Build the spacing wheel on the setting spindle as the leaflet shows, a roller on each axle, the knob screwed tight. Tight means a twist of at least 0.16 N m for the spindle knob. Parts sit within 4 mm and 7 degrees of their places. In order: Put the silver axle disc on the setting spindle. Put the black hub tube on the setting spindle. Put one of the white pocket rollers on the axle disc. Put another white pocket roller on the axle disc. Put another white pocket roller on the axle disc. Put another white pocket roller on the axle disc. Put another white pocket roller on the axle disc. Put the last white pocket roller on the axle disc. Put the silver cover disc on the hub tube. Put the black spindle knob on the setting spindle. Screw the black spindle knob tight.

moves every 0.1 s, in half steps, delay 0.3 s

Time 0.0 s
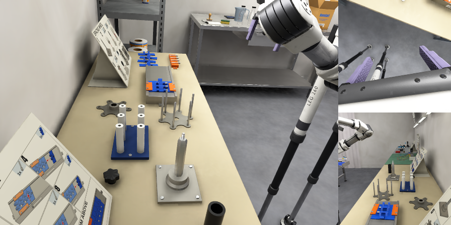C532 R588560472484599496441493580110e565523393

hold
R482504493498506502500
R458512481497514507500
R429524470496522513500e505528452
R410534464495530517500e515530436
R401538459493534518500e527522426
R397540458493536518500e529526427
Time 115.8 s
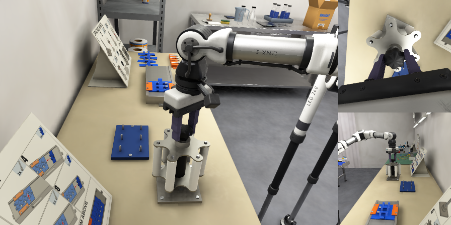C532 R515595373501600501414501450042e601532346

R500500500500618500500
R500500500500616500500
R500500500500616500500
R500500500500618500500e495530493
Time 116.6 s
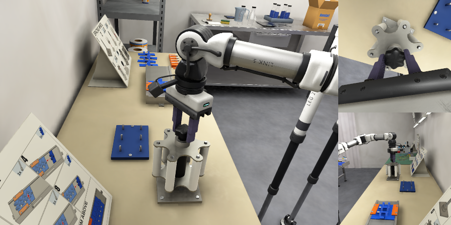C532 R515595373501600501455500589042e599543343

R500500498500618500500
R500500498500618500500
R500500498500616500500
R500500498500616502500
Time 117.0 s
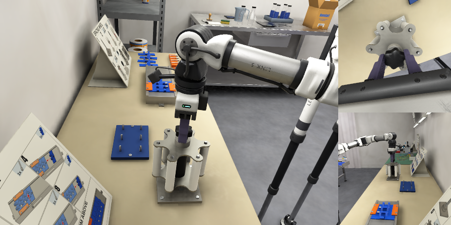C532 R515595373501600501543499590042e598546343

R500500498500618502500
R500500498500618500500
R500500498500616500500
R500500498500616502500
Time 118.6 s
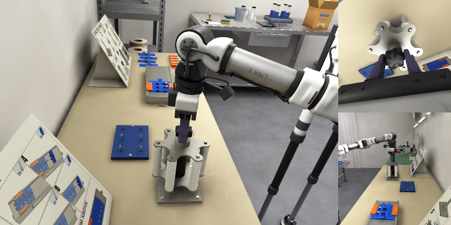C532 R515595373501600500483501401042e597552342

hold
hold
R500500500502498500500
hold
hold
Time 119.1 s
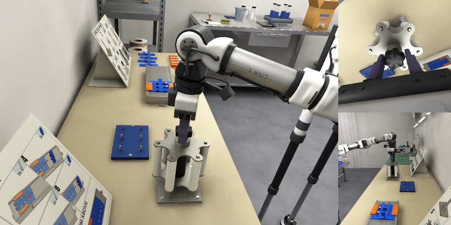C532 R515595373501600500483500402054e597552342

R500502500500476500500
R500502500500436500500
R500500500500404500500
R500498500500392500500
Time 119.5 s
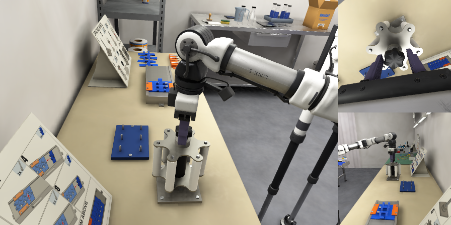C532 R515595373501600501494501400054e597552342

R500500500500390500500
R500500500500390500500
R500500500500390500500
R500500500500388500500
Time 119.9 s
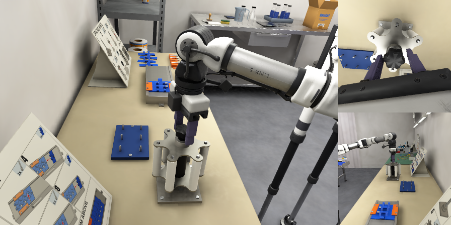C532 R515595373501600501563500422054e598550342

R500500500500388500500
R500500500500390500500
R500500500500390500500
R500500500500390500500
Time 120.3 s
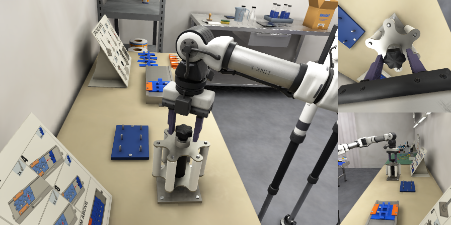C532 R515595373500600501599500489054e599547342

R500498500500390500500
R500500500502390500500
R500500500502390500500
R500500500500390500500
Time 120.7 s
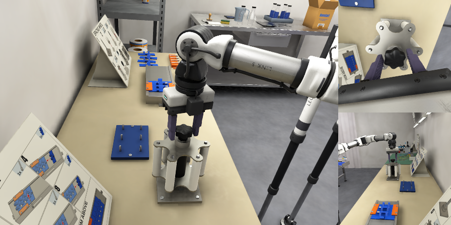C532 R515595373501600500585499553054e599543343

R500500500500390500500
R500498500500390500500
R500500500500388500500
R500500500500388500500
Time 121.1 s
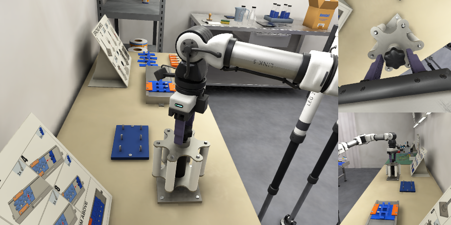C532 R515595373501600501524499597054e600539344

R500500502500390500500
R500500500500390500500e500500500
R500500500500390500500e498508498
R500500500500390500500
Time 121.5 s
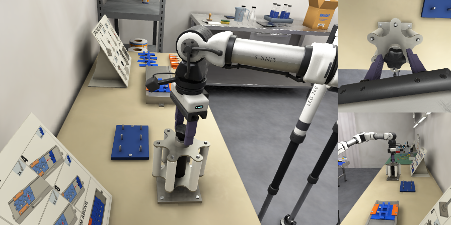C532 R515595373500600501441500581054e600534345

R500498500500390498500e498500500
R500498500500390500500e498506498
R500502500500412500500
R500502500500454500500
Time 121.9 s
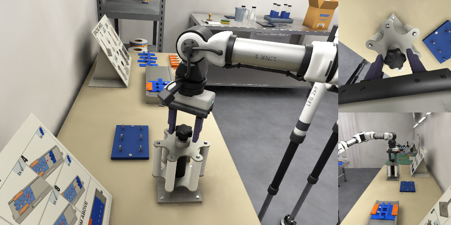C532 R515595373501600501402501517054e600534345

R500500500500486500500
R500500500
R500500500500500500460
R500500500500502500460
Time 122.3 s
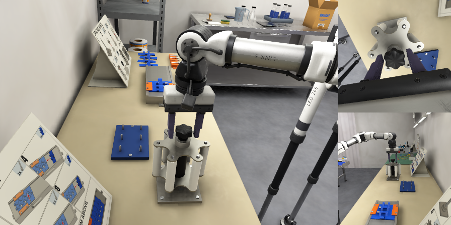C532 R515595373501600501401501487054e600535345

R500500500500502500460
R500500500500500500500
hold
R500500500500500500460
R500500500500500500490
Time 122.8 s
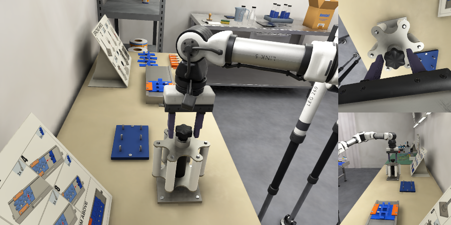C532 R515595373501600501401501488047e600535345

R500500500500500500490
R500500500500522500490
R500500500500562500500
R500500500500594500500
R500500500500608500500
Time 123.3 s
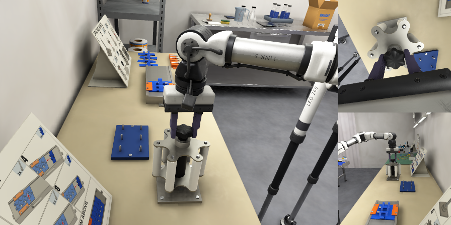C532 R515595373501600501401501488042e600535345

R500500500500610500500
R500500500500608500500
R500500500500608500500
R500500500500608500500
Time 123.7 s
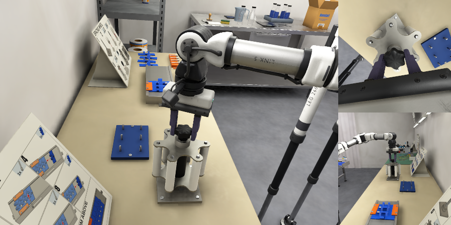C532 R515595373501600501419500558042e600539344

R500500500500608500500
R500500500500608500500
R502500500500608500500
R502500498500608500500
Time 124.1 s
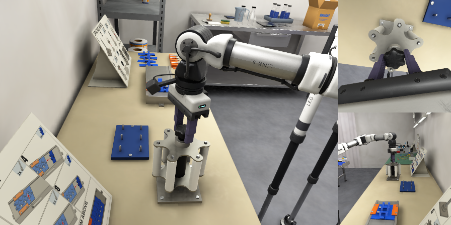C532 R515595373501600501471499596042e599543343

R502500498500608500500
R500500498500610500500
R500500498500610500500
R500500498500608502500
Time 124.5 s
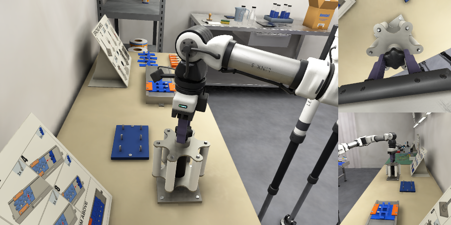C532 R515595373501600501553499585042e598546343

R500500498500608502500e497522496
R500500498500608500500
R500500498500608500500
R500500498500608502500
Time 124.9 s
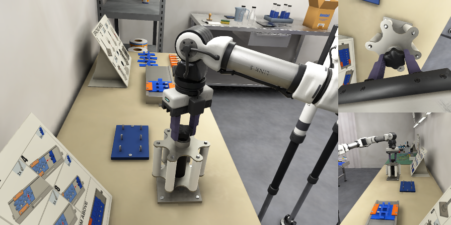C532 R515595373501600501594499535042e598550342

R500500498500608502500
R500500498500608502500
R500500498500600502500e506488499
R500500498500584502500
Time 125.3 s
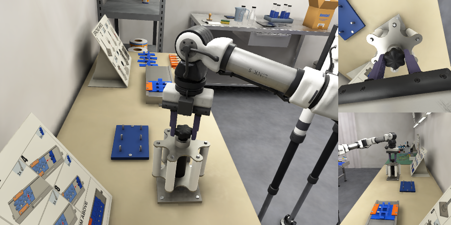C532 R515595373501600501588499452042e597552342

R500500498500564502500
R500500498502550500500
R500500498502534500500
hold
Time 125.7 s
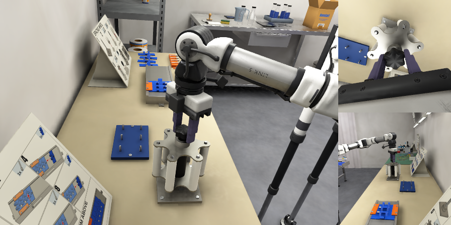C532 R515595373501600500547500412042e598551342

hold
R502500500500504500500
hold
R502500500500504500523
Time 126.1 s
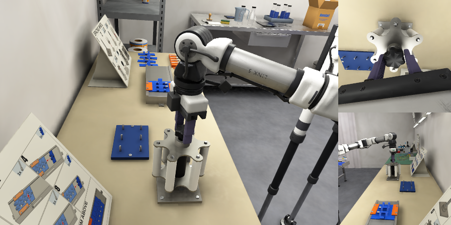C532 R515595373501600501534501406043e597551342

hold
hold
hold
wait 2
R500496500
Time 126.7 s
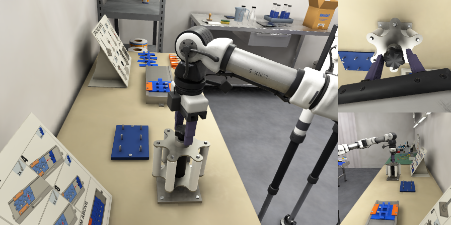C532 R515595373501600501533501406065e598551342

R500472500
R502444502e501458508
R513420506e516428509
R530410511e526424507
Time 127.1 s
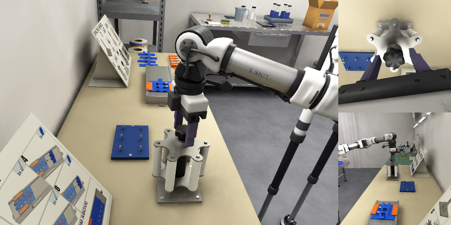C532 R515593373501600501532501405066e598551342

R552418519
R570436526
R568458526
R552472519
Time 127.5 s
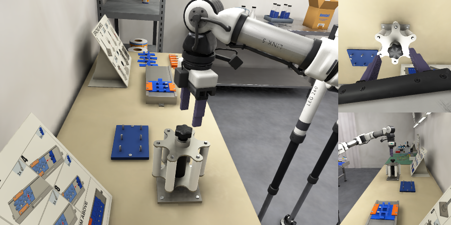C532 R523575376501600501533501405066e602537343

R528486511
hold
hold
hold
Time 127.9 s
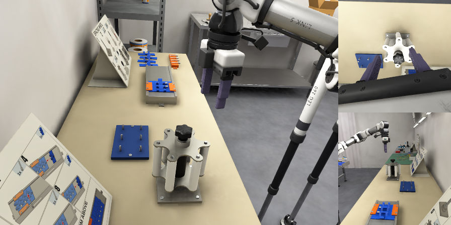C532 R531570379500600501532501405066e609534341

hold
hold
hold
hold
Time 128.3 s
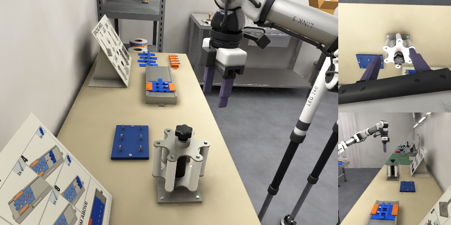C532 R532570379501600501533501405066e609534341

hold
hold
hold
hold
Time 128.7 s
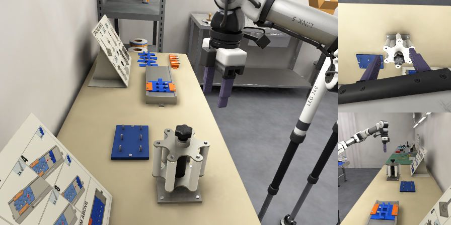C532 R531570379501600501533501405066e609534341

hold
